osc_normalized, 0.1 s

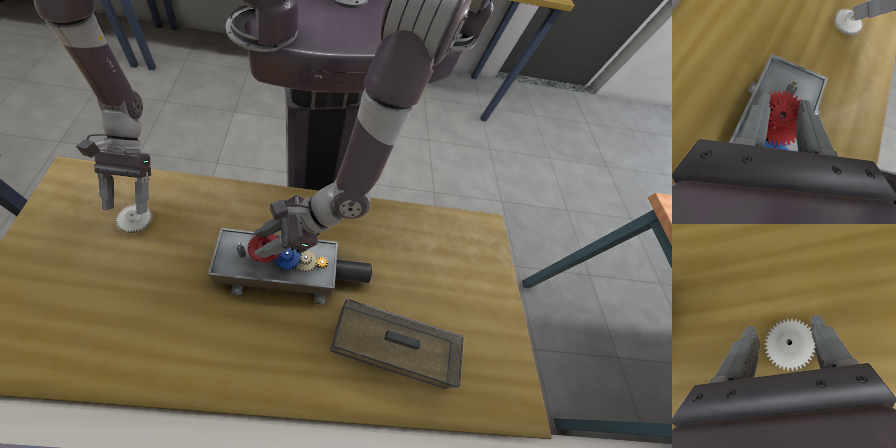R 203 -536 61, 69 -18 -71, -26 -97 0, 64. L 371 -234 128, -4 -71 -70, -100 4 2, 34. Base. Camera 674 -219 737, -46 20 -86, 19 97 12

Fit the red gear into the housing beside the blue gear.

[0.000, 0.000, 0.000, 0.000, 0.000, 0.000, -0.35, 0.000, -0.005, -0.035, 0.000, 0.000, 0.000, 1.00, 0.000, 0.000, 0.000]
